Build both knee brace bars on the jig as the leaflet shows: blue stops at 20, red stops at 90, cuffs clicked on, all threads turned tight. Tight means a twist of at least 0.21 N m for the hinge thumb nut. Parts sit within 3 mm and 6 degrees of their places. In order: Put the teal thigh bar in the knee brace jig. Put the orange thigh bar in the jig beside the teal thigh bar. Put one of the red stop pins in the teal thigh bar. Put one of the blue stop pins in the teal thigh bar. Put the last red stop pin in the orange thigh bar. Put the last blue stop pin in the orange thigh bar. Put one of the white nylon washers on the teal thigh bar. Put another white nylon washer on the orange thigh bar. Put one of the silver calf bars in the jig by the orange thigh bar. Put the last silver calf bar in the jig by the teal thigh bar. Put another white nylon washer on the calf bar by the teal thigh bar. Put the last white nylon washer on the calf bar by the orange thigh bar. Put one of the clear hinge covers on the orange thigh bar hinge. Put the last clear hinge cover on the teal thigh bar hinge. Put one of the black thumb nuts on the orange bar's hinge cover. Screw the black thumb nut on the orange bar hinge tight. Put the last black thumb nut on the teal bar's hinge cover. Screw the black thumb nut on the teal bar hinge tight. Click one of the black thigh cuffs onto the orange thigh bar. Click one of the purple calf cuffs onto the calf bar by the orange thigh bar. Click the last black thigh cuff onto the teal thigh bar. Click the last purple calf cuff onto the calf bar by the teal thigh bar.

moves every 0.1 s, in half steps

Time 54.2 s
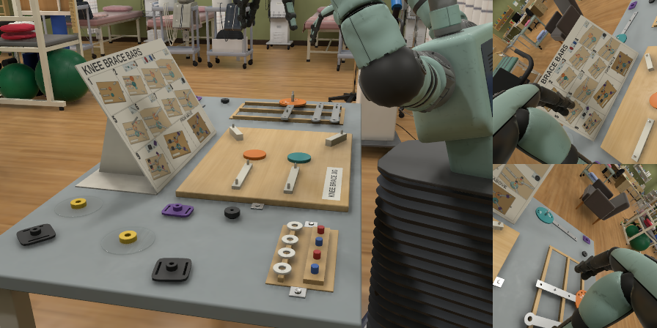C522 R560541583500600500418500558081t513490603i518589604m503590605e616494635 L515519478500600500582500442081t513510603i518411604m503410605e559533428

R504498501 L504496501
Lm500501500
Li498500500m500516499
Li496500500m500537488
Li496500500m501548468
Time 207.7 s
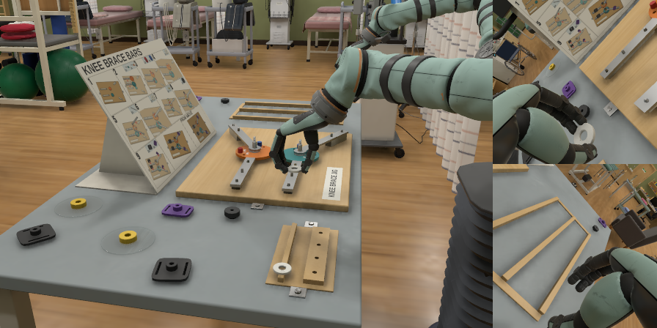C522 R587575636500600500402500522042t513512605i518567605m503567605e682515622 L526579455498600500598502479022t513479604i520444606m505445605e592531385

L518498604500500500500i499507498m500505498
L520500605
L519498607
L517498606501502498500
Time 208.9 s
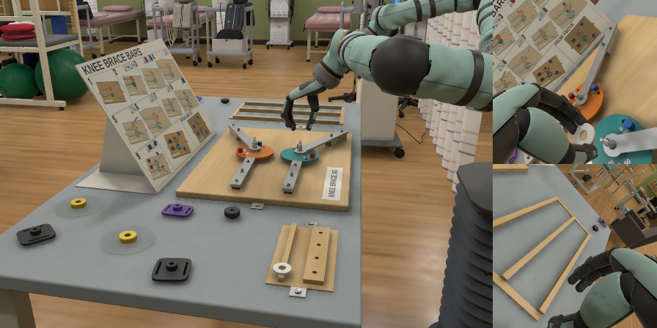C522 R587575636500600500402500522042t513512605i518567605m503567605e682515621 L535580518500600499598500479022t513479605i520445605m505445605e565531437

Lt501492498i500505499m500502499
L503498497
hold
Lm500503499
hold
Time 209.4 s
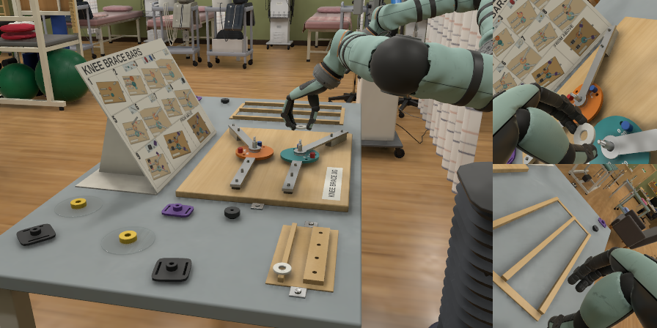C522 R587575636500600500402500522042t513512605i518567605m503567605e682515621 L535580518500600500598500478022t513479604i521444606m505444605e565531438

hold
L501496496
hold
hold
hold
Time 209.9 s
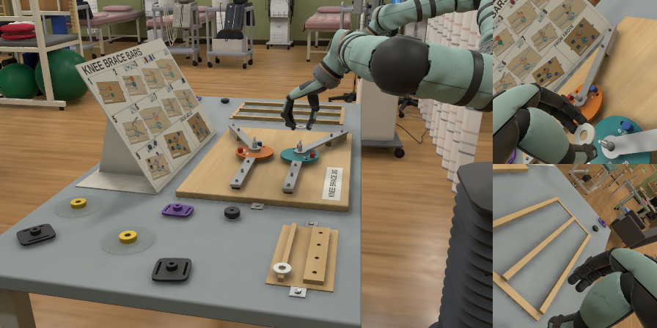C522 R587575636500600500402500522042t513512605i518567605m503567605e682515621 L535580518500600500598500478022t513479604i521444606m506444605e565531437

L501516498
L501534498
L501532498
L501524498
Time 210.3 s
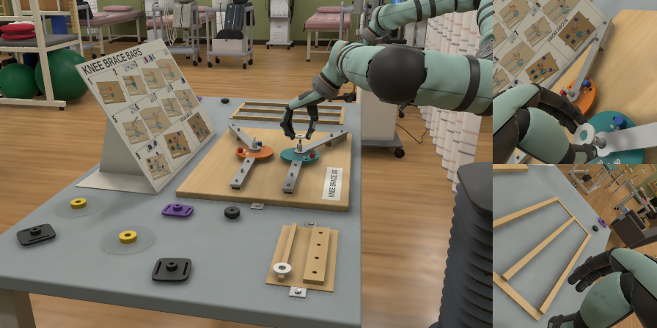C522 R587575636500600500402500522042t513512605i518567605m503567605e682515621 L535586518500600500598500478022t513479604i521444606m506444605e564534438

L503520497
L503522497
L501524498
L501522498
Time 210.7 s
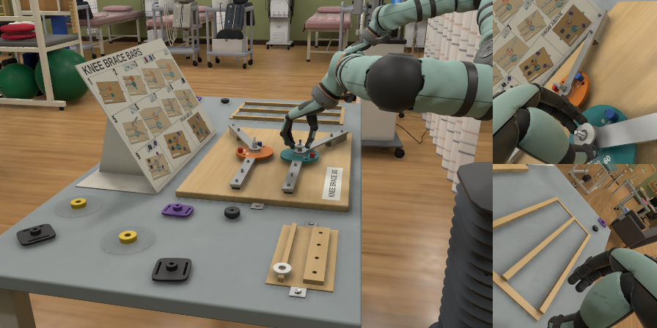C522 R587575636500600500402500522042t513512605i518567605m503567605e682515621 L535592518500600500598500478022t513479604i521444606m506444605e564538438

L502512499
hold
hold
Lt501494499i499504499m500502500
Lt500498500i500501500m500501500
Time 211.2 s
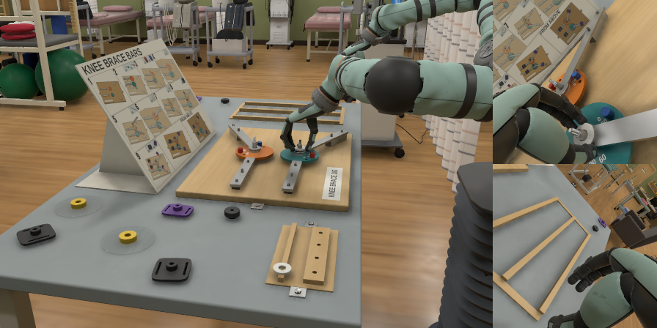C522 R587575636500600500402500522042t513512605i518567605m503567605e682515621 L535593518500600500598500478022t513479604i521444606m506444605e564539438

Lt500501500i500499500m500499500
Lt500501500i500499500
Lt500502500i500498500m500498500
Lt500502500i500497500m500497500
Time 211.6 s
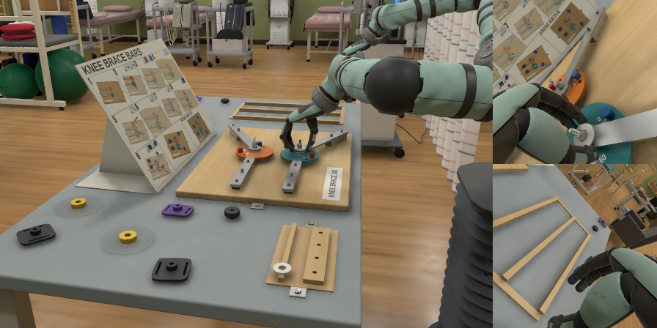C522 R587575636500600500402500522042t513512605i518567605m503567605e682515621 L535593518500600500598500478026t512481605i521443606m506443605e564539438

Lt500505500i500494500m500495500
Lt500503500m500495500
hold
hold
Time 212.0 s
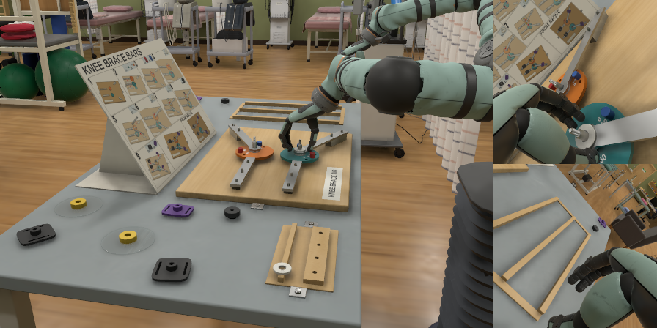C522 R587575636500600500402500522042t513512605i518567605m503567605e682515621 L535593518500600500598500478034t512484605i521437606m506438605e564539438

L501494496
L501472496
L501448496
L500438485
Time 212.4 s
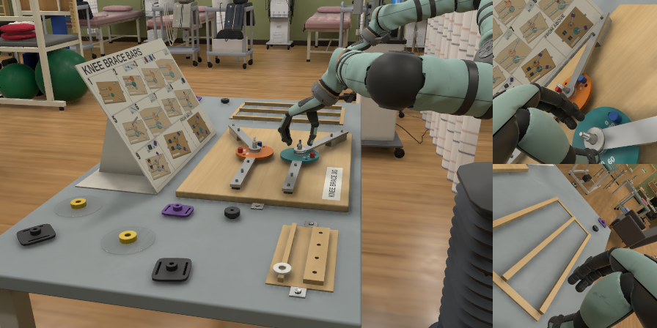C522 R587575636500600500402500522042t513512605i518567605m503567605e682515621 L535588518500600500598500478035t512484605i521437606m506437605e564536437

L499438467t500501500i499499500m500499500
L493458440t500502500i499498500m500498500
L487480416
L486494399
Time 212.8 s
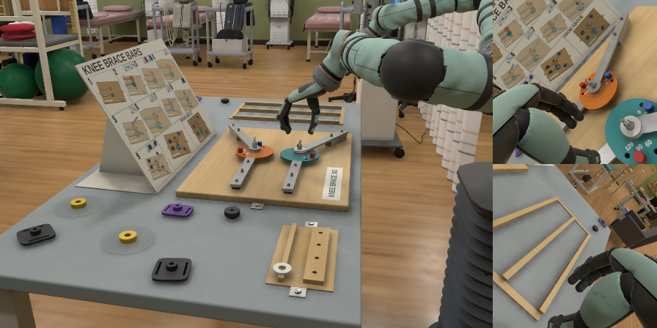C522 R587575636500600500402500522042t513512605i518567605m503567605e682515621 L533579505499600500598501478037t512486605i520436606m506436606e567531425

L485496394
L485496394
L485498394
L485498394
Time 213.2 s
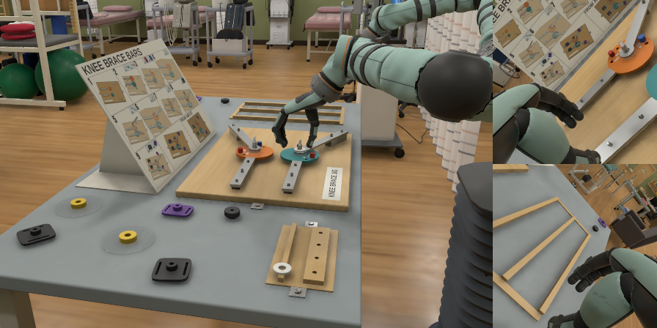C522 R587575636500600500402500522042t513512605i518567605m503567605e682515621 L529579482499600500598501478038t512486605i520435606m506435606e575532404

L485498394499500502500
L485498393
L485498393
L485496394
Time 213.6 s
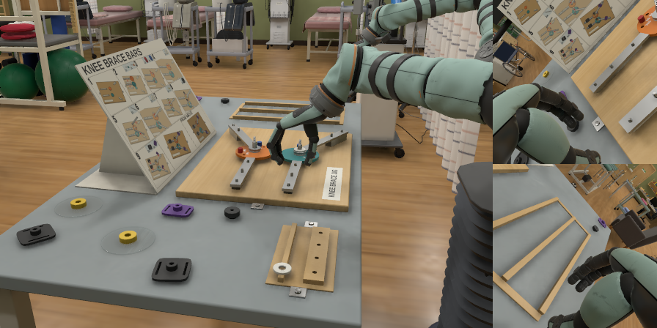C522 R587575636500600500402500522042t513512605i518567605m503567605e682515622 L526579458498600501598502478038t512486605i520435606m506435606e588532388

L485498394
L486498397
L485496394499498502500
L485496394
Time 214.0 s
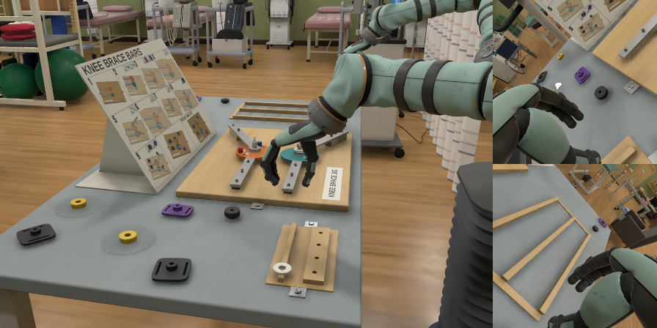C522 R587575636500600500402500522042t513512605i518567605m503567605e682515622 L522579435498600500598502478038t512486605i520435606m506435606e601530379

L486498397
L486504399500500500500
L487512403
L491532425499500502500
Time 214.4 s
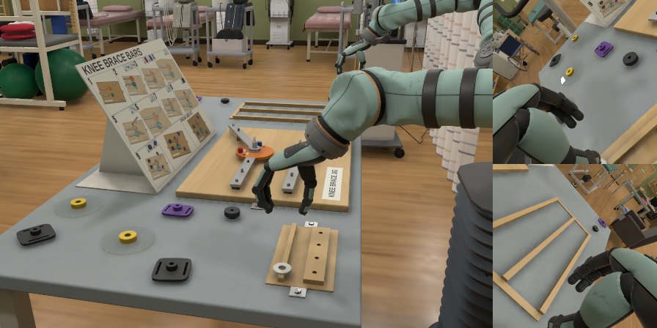C522 R587575636500600500402500522042t513512605i518567605m503567605e682515622 L519580412498600501598502479038t512486605i520435606m506435606e609529375

L495552451
L498554475
L502544492
L502522501
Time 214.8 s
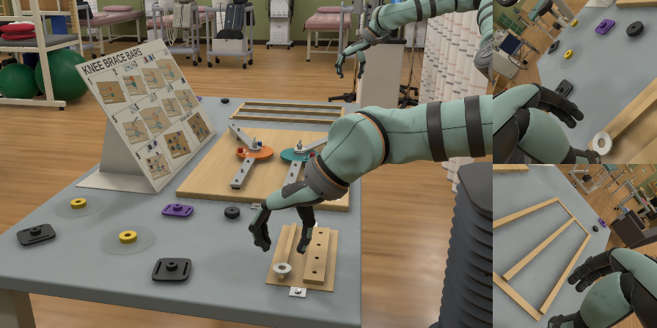C522 R587575636500600500402500522042t513512605i518567605m503567605e682515622 L518592405497600501598503478038t512486605i520435606m506435606e609531375

hold
L502498501
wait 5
L502496501
hold
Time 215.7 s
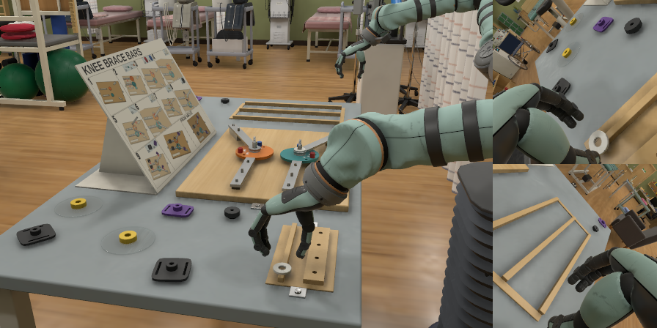C522 R587575636500600500402500522042t513512605i518567605m503567605e682515622 L518593406497600501598503479038t512486605i520435606m506435606e608531375

hold
L502514501
L502530501
L502534501
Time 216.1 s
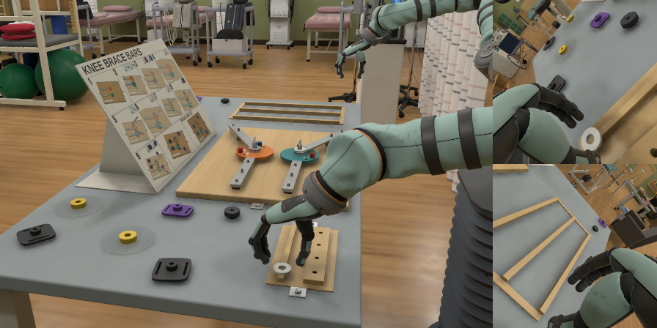C522 R587575636500600500402500522042t513512605i518567605m503567605e682515622 L518597406497600501598503479038t512486605i520435606m506435606e608532375

L502526501
L502514499
hold
hold
Lt501496500i500504500m500503500
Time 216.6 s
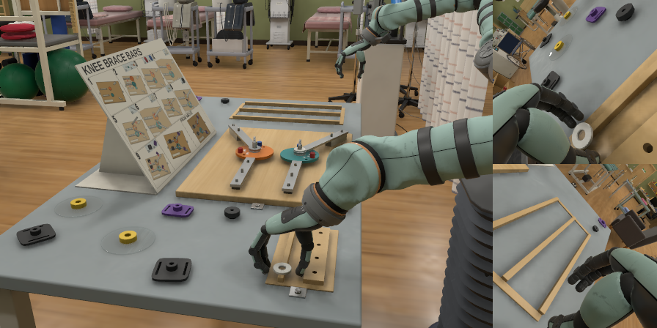C522 R587575636500600500402500522042t513512605i518567605m503567605e682515622 L518601406497600501598503479038t512486605i520435606m506435606e607533375

L502496501t500494500i500506500m500506500
Li500506500
Lt500495500i500506500m500506500
Lt500495500i500506500m500506500
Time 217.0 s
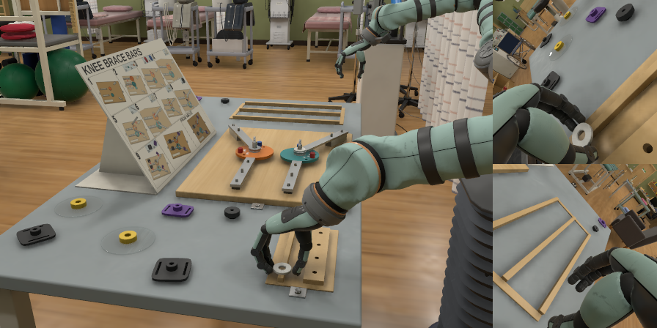C522 R587575636500600500402500522042t513512605i518567605m503567605e682515622 L518601406497600501598503479028t512481605i520441606m506441606e607533375

Lt500495500i500507500m500506500
Lt500499499i500502499m500501499
Lt501494499i500503499m500502499
Lt501489497i500504498m499503498
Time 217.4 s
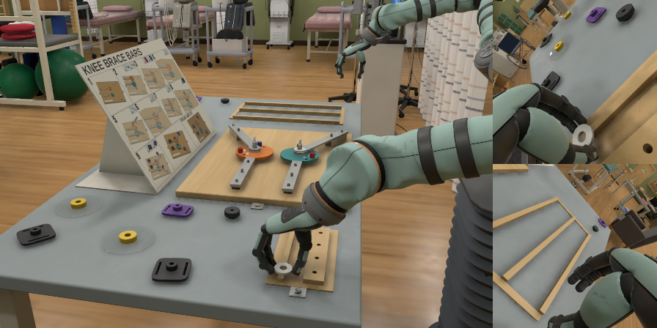C522 R587575636500600500402500522042t513512605i518567605m503567605e682515622 L518601406497600501598503479024t512481605i520445606m506444606e607533375

hold
L502492501t501489497i499505498m500505498
L502472501t501493499i499504500m500504499
L501450502
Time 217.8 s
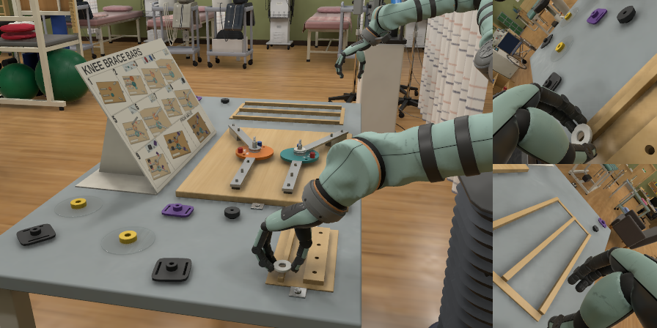C522 R587575636500600500402500522042t513512605i518567605m503567605e682515622 L517598406497600501598503479022t513478604i520445605m505443605e607532375

L500430515500498500500
L500416529500496500500i499504499
L498426553500494500500
L497448574501490498500e466498518
